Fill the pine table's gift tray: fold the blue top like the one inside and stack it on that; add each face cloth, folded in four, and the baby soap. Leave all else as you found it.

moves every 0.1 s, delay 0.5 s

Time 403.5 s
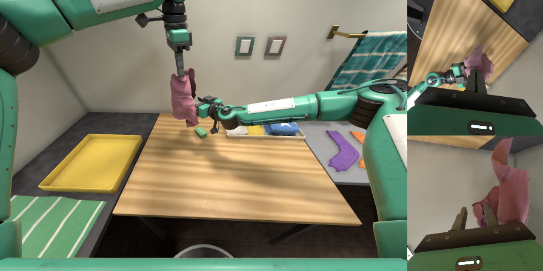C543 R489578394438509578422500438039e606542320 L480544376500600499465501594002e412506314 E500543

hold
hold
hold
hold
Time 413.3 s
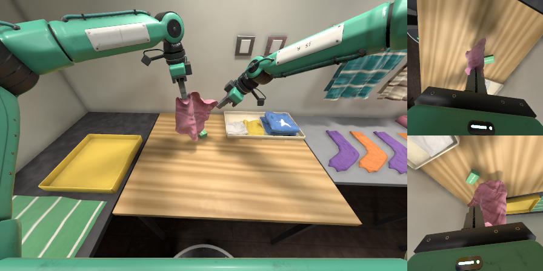C543 R517580382447580528471514405002e596493299 L482566372511599500486501599002e401517316 E500543

R504495491496494491500e498505506 L501507498501502498500
R503495491496494492500e498506507 L500507497500502498500
R502495492496495492500e498507507 L500507498500502499500
R501495492497495492500e497507508 L501507498500503499500
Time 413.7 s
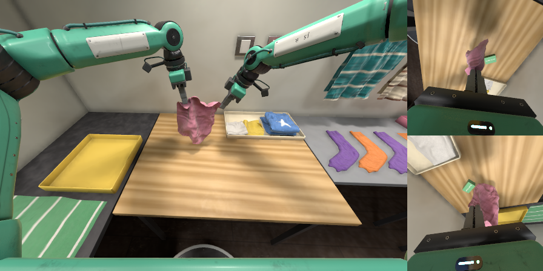C543 R520578378458589517482510402002e594491298 L482571372513599500491501600002e399520317 E500543

R501495493497496493500e496506507 L501506498
R501496493497496493500e495505507 L500505498501502499500
R501497493497496494500e495505507 L500505497501502499500
R500496494498497495500e495505506 L501504498
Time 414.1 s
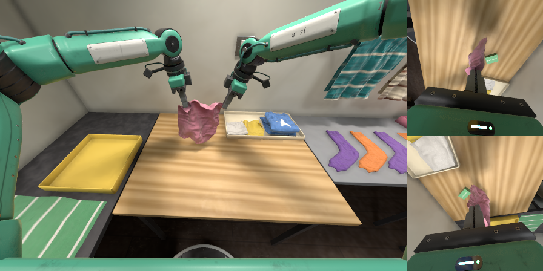C543 R522577375467594509491506401002e593492300 L482574371516599500494501600002e398522317 E500543

R500497496499498497500 L501502499500501500500
hold
hold
R500499499
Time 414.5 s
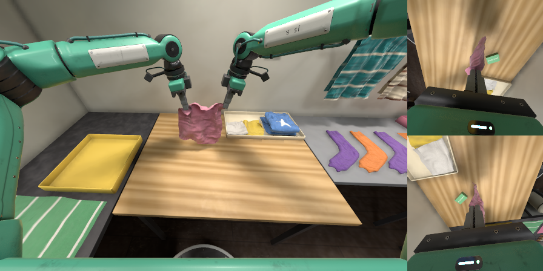C543 R522575372479598501499501400002e592494302 L482577371517599500498500600002e397524317 E500543

hold
hold
L501498499
hold
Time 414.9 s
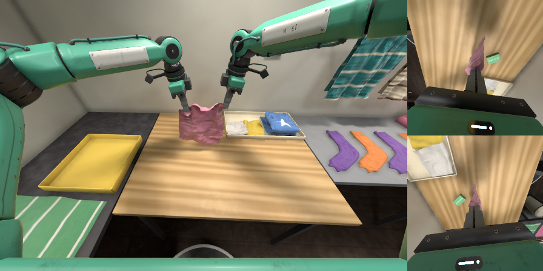C543 R522574371483598499501499400002e591494302 L483578370517598500499501600002e396525318 E500543

hold
hold
hold
hold
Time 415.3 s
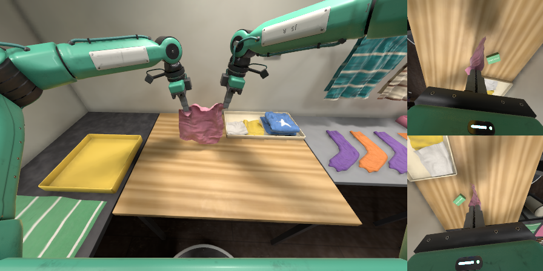C543 R522574371483598499501499400002e591494303 L483578371517598500499501600002e397525318 E500543

hold
hold
hold
R501502499 L499503498
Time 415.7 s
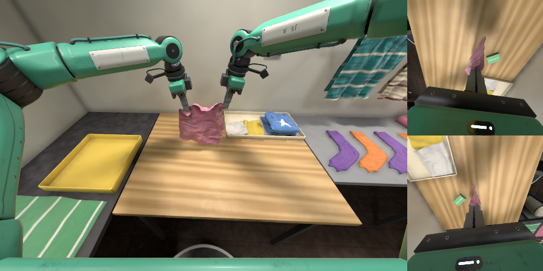C543 R522574371483598499501499400002e591494303 L483578371517598500499500600002e397525318 E500543

R501505499501500499500e503507506 L499508498501500500500
R502508499e505510507 L499512499
R502510499501500499500e504510507 L500514499501500501500
R503512499501500499500e504510507 L500516499502500501500
R502512498502500499500e504510507 L499516499
R501511498502500499500e503511507 L499515499501500500500
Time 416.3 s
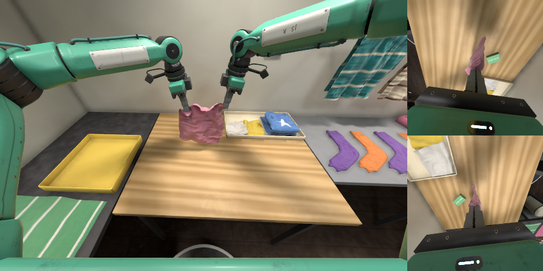C543 R523575371483598499501500400002e591494303 L483579370517598500499500600002e396525318 E500543

R501510498501500499500e503511507 L499513498501500501500
R501509496501500499500e504509505 L500510496502500501500
R501507493e506508504 L501507493
R500506489502500500500e509508502 L500506489502500500500
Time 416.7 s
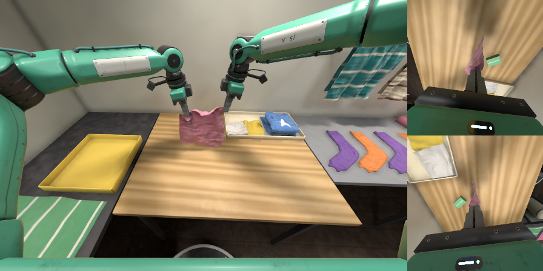C543 R523579371484599501501501400002e594498305 L483585370516599502499498600002e396527318 E500543

R500506487e509505500 L500506487
R500506485502500500500 L500506485501500500500
R500506485 L500507485501500500500
R500507485 L500508486
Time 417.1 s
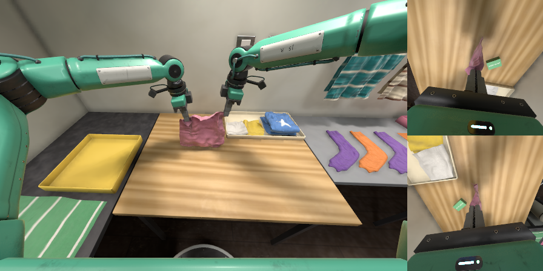C543 R524584371486599503501503400002e596501306 L482591370516599504498497600002e395529318 E500543

R501508487 L501508487
R501510487 L501509487
R501510487 L501509486
R500510486 L500510486
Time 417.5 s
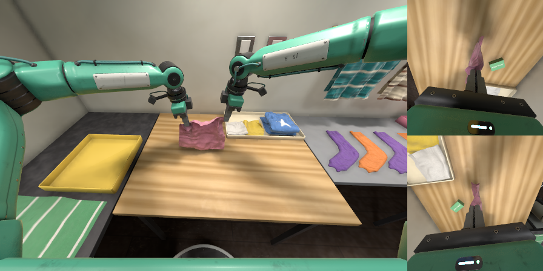C543 R524588366486599505501506400002e599502305 L482595365516599506498494600002e392530317 E500543

R500510486 L500510487
R500510487 L500510487e497502499
R500510487 L500511487e500501500
R500511486 L500511486
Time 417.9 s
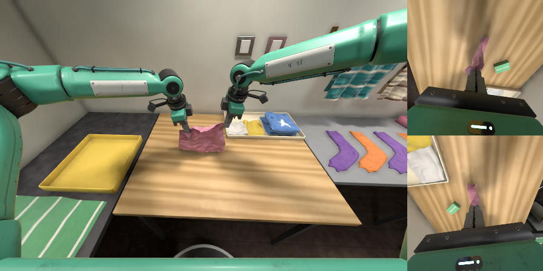C543 R524592360486599506501506400002e601502304 L482599359516599506498494600002e391531317 E500543

R501512485499500500500 L501512486499500500500
R500513484 L501513485
R500513484498500500500 L501514485498501500500
R500514484 L500514485
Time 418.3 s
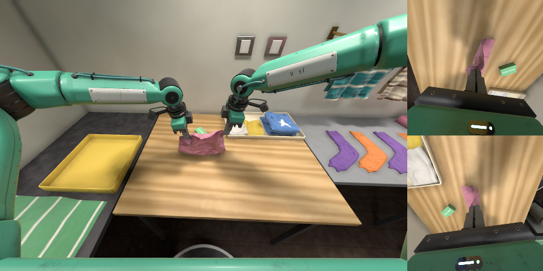C543 R524596355486599506501506400002e602501304 L482603354516599506498494600002e389532316 E500543

R501514484499500500500 L500514485499500500500
R500513485498500500500 L500513485498500500500
R500513485 L500513486
R500512487499500500500 L501512488499500500500
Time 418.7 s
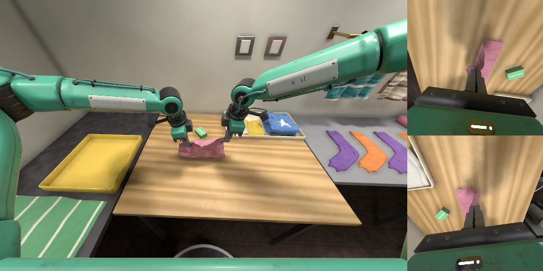C543 R524602349486599505501505400002e602502304 L483609348515599505498495600002e388533316 E500543

R501510488498500500500 L501510489499500500500
R501507491 L500507491498500500500
R500505493499500500500 L500505494
L500502496
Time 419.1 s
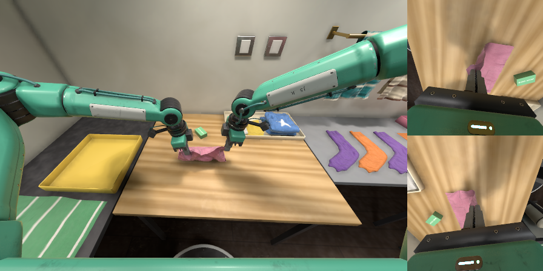C543 R524608343486599503501503400002e601502305 L483615343515599503499497600002e388536317 E500543

L500500498
hold
hold
R501499502498500500500 L500498501499500500500
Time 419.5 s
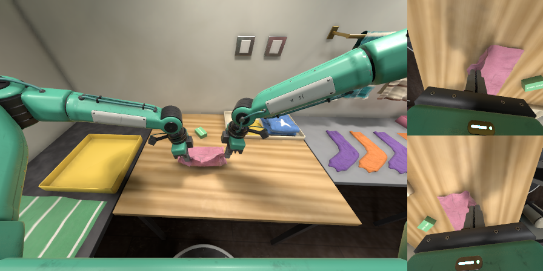C543 R524613338486599500501500400002e601504306 L483620337515599500499500600002e388539317 E500543

R501499506497500499500 L499498504497500501500e504499502
R501500510497500499500 L498498506497500501500e504499502
R501500512498500499500 L497497507497500501500
R501499514498500499500 L497497508497500501500
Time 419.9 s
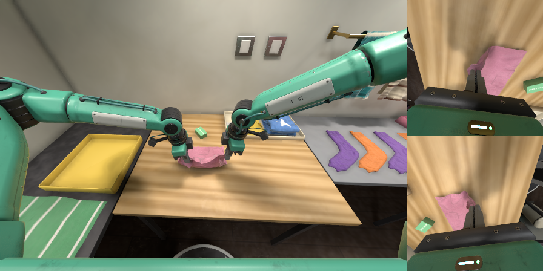C543 R524614337486599499501500400002e600504306 L483621337516599500499500600002e388539318 E500543

R501499514497500499500 L497497509497501501500
R502499515497500499500 L497497509498501501500
R501500515497500499500 L497498509497500501500
R501501515495500499500 L497500509495500501500
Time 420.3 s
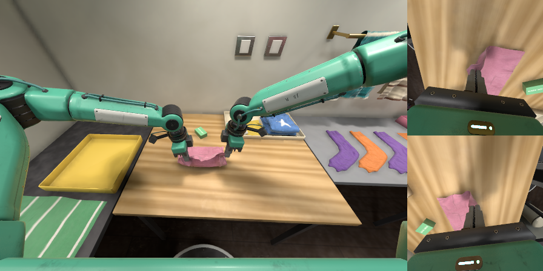C543 R524614340487599496501496400002e601506308 L482621339514599496498504600002e388539318 E500543

R501503515494499498500 L498502511493500501500
R501506516493499498500 L498504512492500501500
R500508517492500499500e494526515 L498505511492500501500
R501510517492500499500e496533516 L498505511493500501500
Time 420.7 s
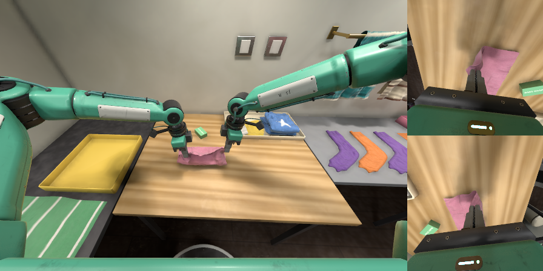C543 R525614347489599491501491400002e600510310 L481620343513599492499508600002e389540318 E500543

R502511515492500499500e492529515 L498506511493500501500
R501511514493500499500e487524514 L498507510492501501500
R500511513493500498500 L498508509492501501500
R501513512493500498500 L498509508494500501500
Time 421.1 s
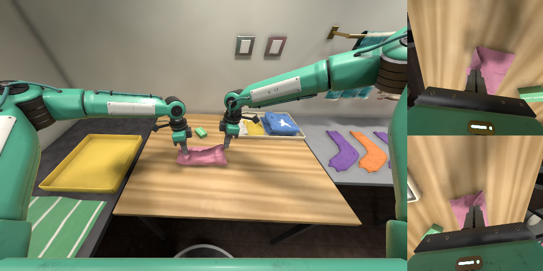C543 R526616354491598481501481402002e597516315 L480621348511598481499519598002e392542320 E500543

R501514511495499499500 L499510507495500501500
R501515510496500500500e492527509 L498511507495501501500
R501515509495500500500e493532509 L499512507495501501500
R502516508495500499500e490529508 L499512506495500501500
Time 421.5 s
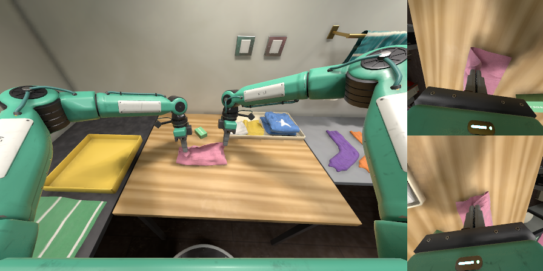C543 R526620361492595471501471404002e594527321 L479624353510595471499529596002e396547323 E500543

R501514507496500499500 L499511505495500501500
R501511505495500499500 L499509503495501501500
R501508504495499499500 L500506502496501501500
L500503500497500501500
